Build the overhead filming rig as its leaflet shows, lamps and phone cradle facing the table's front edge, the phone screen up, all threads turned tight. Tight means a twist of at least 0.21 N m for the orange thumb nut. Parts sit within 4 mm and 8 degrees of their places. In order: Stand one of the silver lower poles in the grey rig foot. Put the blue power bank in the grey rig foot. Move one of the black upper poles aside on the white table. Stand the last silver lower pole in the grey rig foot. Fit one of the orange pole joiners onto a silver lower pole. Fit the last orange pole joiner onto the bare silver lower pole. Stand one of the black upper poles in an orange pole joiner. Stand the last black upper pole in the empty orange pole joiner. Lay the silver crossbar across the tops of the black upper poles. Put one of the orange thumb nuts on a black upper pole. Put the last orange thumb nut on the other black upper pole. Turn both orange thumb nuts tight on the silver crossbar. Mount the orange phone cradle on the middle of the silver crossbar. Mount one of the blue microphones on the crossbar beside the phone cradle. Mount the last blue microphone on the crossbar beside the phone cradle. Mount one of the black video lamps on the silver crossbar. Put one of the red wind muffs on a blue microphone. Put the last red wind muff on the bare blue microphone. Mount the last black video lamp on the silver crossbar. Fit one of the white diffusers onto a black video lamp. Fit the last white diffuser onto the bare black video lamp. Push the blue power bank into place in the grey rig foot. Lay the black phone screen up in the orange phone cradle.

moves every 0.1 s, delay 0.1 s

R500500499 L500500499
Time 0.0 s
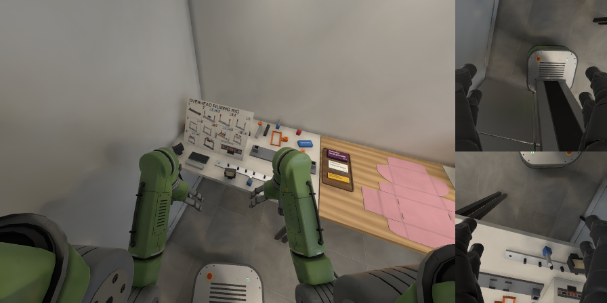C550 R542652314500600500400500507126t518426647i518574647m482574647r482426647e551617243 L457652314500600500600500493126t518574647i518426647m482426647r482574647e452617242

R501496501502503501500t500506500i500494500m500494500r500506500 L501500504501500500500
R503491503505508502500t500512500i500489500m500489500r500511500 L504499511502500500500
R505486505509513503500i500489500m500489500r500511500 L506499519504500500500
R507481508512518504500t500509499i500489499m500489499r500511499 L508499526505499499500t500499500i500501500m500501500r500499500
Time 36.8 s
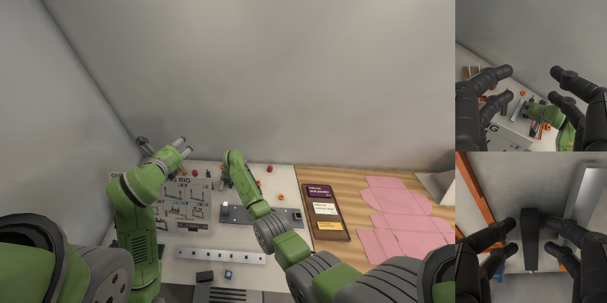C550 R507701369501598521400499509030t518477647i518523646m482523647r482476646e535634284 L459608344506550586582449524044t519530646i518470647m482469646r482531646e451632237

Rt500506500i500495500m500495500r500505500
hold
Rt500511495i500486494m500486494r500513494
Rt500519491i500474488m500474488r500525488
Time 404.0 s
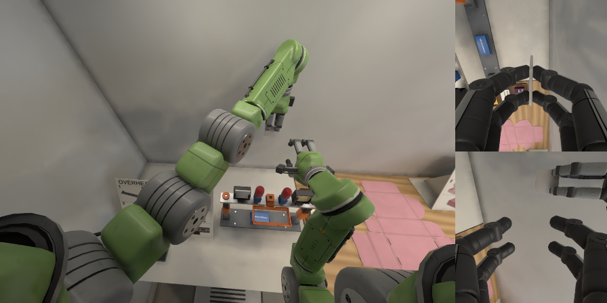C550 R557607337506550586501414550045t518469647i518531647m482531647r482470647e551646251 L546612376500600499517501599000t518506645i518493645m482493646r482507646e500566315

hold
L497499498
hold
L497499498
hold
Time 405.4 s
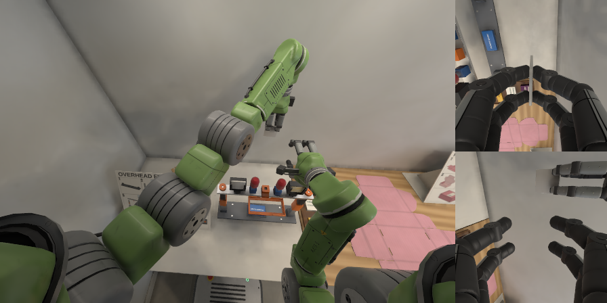C551 R557607335506550586501414550045t518469647i518531647m482531647r482470647e552645247 L546612374500600499517501599000t518506645i518493645m482493646r482507646e501566312

B442474500
B443474500
B445475499
L496501502500500500500 B449477500
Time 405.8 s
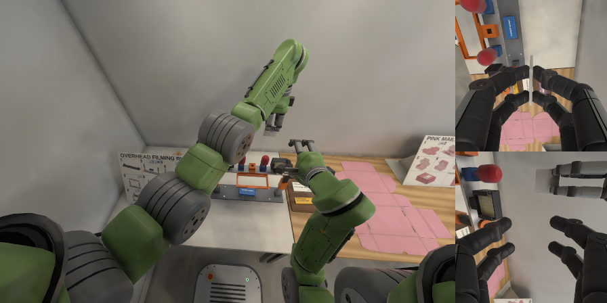C550 R557607337506550586501413550045t518469647i518531647m482531647r482470647e550646252 L545612376500600499517501599000t518506645i518493645m482493646r482507646e499566316

B456480500
L498499499 B465483500
B474488499
B485494500
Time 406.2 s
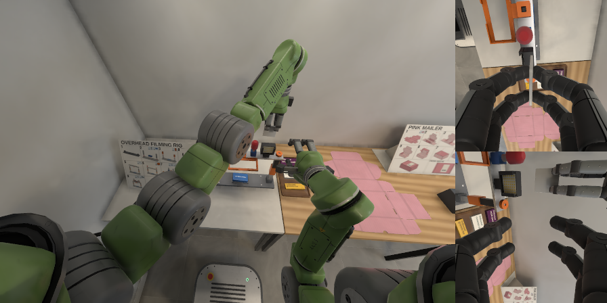C550 R557607338506550586501413550045t518469647i518531647m482531647r482470647e550646253 L545612377500600500517500599000t518506645i518493645m482493646r482507646e499566317

hold
hold
hold
hold
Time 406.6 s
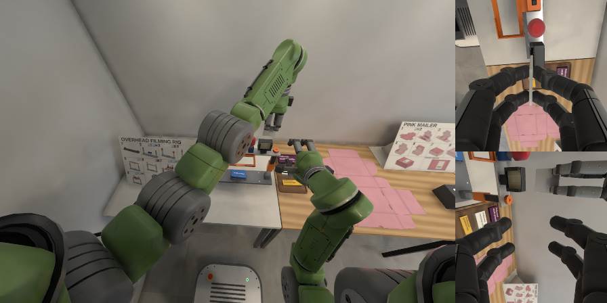C550 R556607337506550586501414550045t518469647i518531647m482531647r482470647e551646251 L545612376500600499517501599000t518506645i518493645m482493646r482507646e500566316

hold
hold
hold
hold
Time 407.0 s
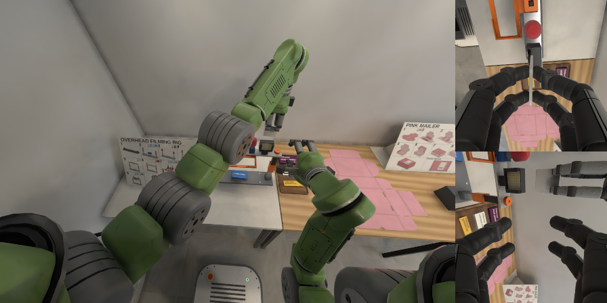C550 R557607337506550586501413550045t518469647i518531647m482531647r482470647e551646250 L545612376500600499517501599000t518506645i518493645m482493646r482507646e500566315

hold
hold
L498505500500498500500
L499510498500496500500
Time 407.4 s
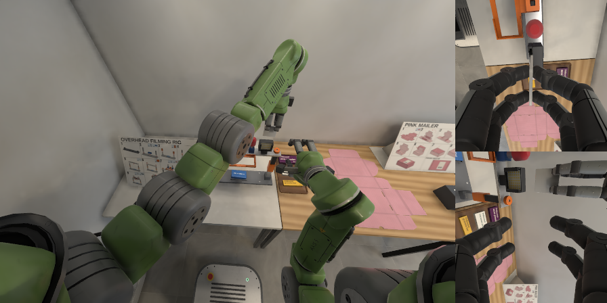C550 R557607337506550586501414550045t518469647i518531647m482531647r482470647e551646251 L545612376500600499516501599000t518506645i518493645m482493646r482507646e500566315

L499513498500495500500
L498512499500495500500
R499499498 L497509500500496500500
L497506500
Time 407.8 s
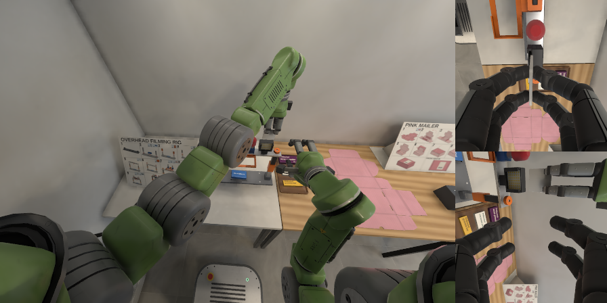C550 R557607337506550586501413550045t518469647i518531647m482531647r482470647e551646251 L545618376500600499509501600000t518506645i518493645m482493646r482507646e500571316

L497503500500499499500
hold
hold
hold
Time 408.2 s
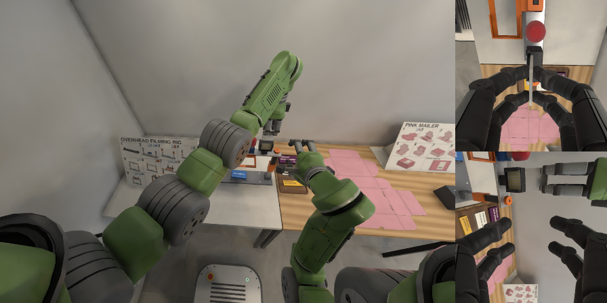C550 R557607337506550586501414550045t518469647i518531647m482531647r482470647e551646250 L545619377500600499508501600000t518506645i518493645m482493646r482507646e500572316

hold
hold
L499503496
L500507494500501501500
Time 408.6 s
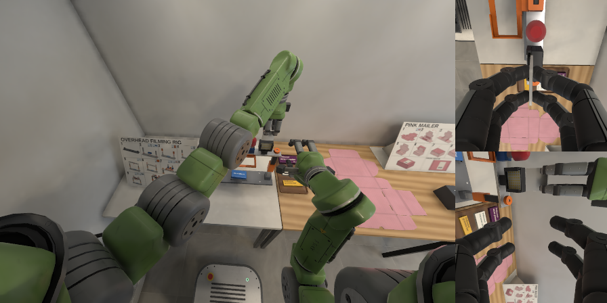C550 R557607337506550586501414550045t518469647i518531647m482531647r482470647e551646251 L545620376500600499508501600000t518506645i518493645m482493646r482507646e500572316

L500508495t500478488i500533478
L499507497
L498507498
L498507498
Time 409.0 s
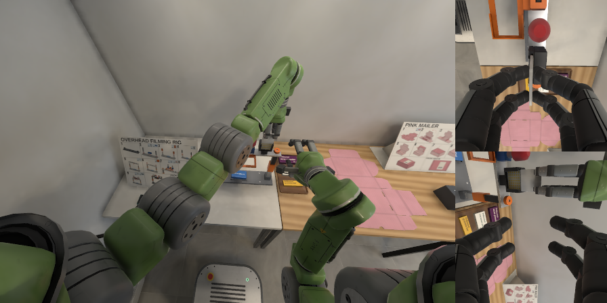C550 R557607337506550586501414550045t518469647i518531647m482531647r482470647e551646251 L545623375499600499509501600000t518506646i518493646m482493646r482507646e500575315

L498507498
L498506499
hold
hold
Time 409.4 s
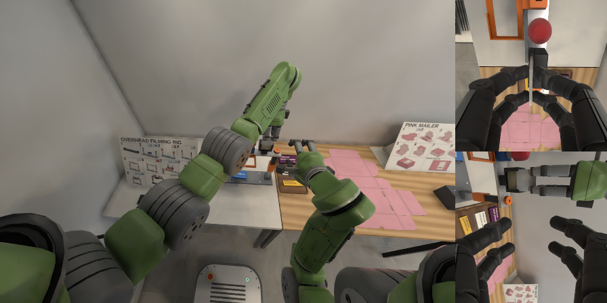C550 R557607337506550586501414550045t518469647i518531647m482531647r482470647e551646251 L545626376499600499509501600000t518506646i518493646m482493646r482507646e500577315

L499499498
hold
hold
hold
hold
